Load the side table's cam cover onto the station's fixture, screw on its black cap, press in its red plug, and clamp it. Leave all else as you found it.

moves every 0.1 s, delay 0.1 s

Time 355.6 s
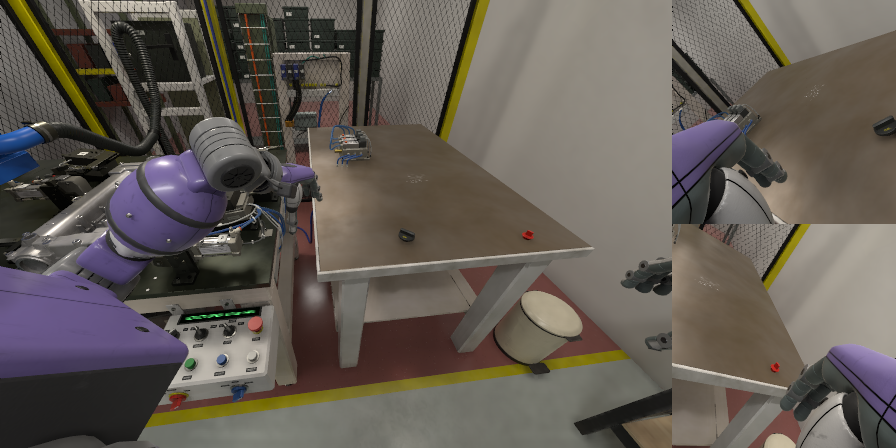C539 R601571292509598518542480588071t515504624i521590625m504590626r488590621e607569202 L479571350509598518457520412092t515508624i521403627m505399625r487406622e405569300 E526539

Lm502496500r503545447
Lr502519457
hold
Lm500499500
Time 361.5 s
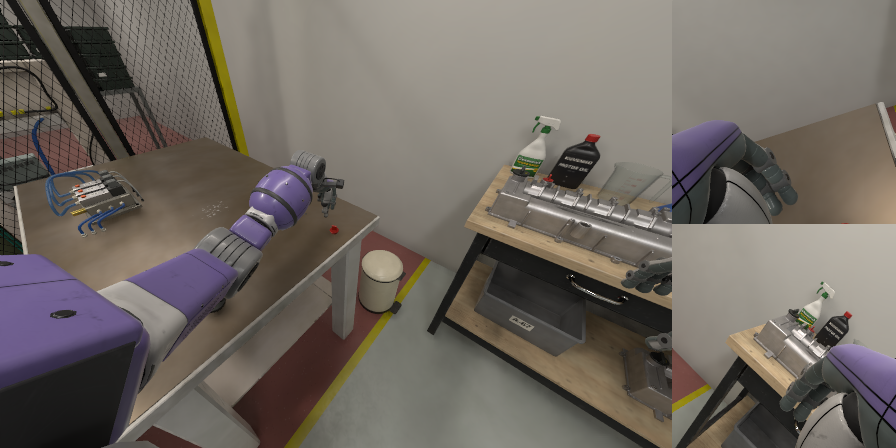C539 R601571292509598518542480588071t515504624i521590625m504590626r488590621e607569202 L489609404500600500474500404029t514475624i523431625m506431625r490460566e448573316 E526539

hold
hold
L502509499t501497500i500502500m500502500
L505518498t501494500i500505500m500505500
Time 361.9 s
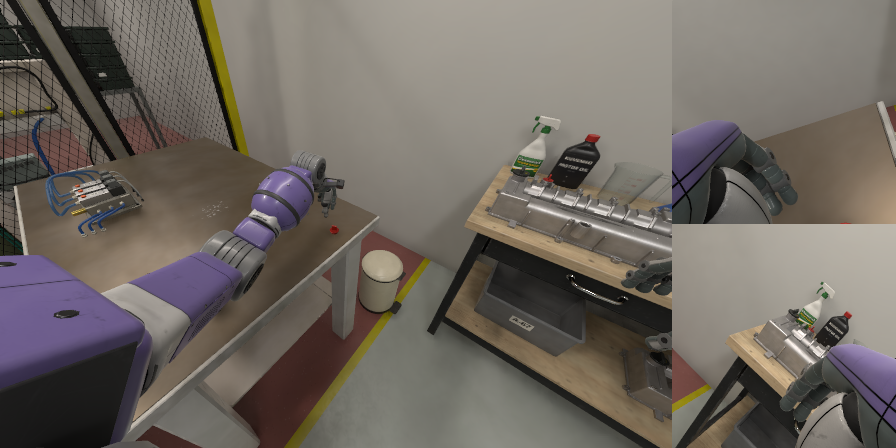C539 R601571292509598518542480588071t515504624i521590625m504590626r488590621e608569202 L489609404500600500474500403029t514475624i523431625m506431625r490460566e450575315 E526539

L508526497500499500500m500505500
L509527497t500499500i500502500m500502500
L507527497t500496499i500502499m500502499r500500499
L506523498t500499500i500502500m500502500r500500501
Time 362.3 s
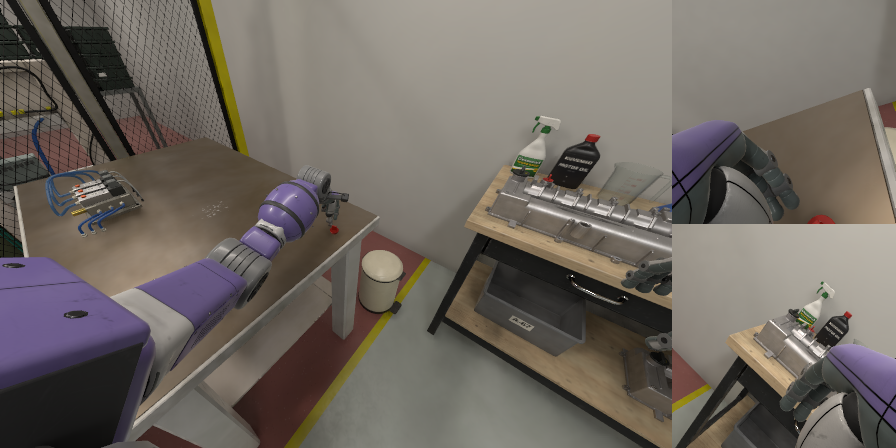C539 R601571292509598518542480588071t515504624i521590625m504590626r488590621e607569202 L492620403500600500475500403019t515470624i523436625m506436625r490460566e452577313 E526539

L505517498t500497499m500502499r500500499
L504512499t500493498i500503499m500503499r500500498
L502506499t500501500i501500500m500499500r500500501
Lt500499500i500501500m500501500r500500501
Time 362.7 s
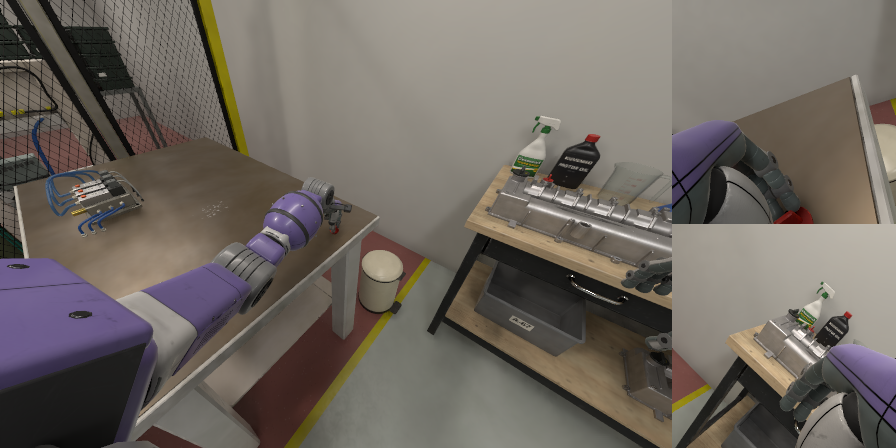C539 R601571292509598518542480588071t515504624i521590625m504590626r488590621e607569202 L494626402500600500475500403011t515464623i523439625m506439624r490460565e454579312 E526539

Lt500495499i500503500m500503500r500499498
Lt501490497i499505498m500505498r500500497
Lt501491497i499505498m500505498r500500497
Lr500500497
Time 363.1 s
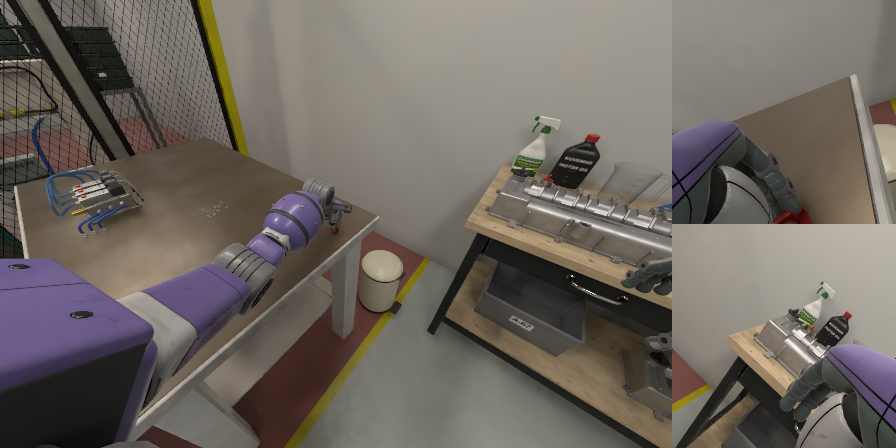C539 R601571292509598518542480588071t515504624i521590625m504590626r488590621e607569202 L494626402500600500475500403002t516459622i523442624m506442623r490459563e454579312 E526539

Li500502500
L500499500t500497499r500500497
L500494500r500499497
L500488500t500496499i499503499
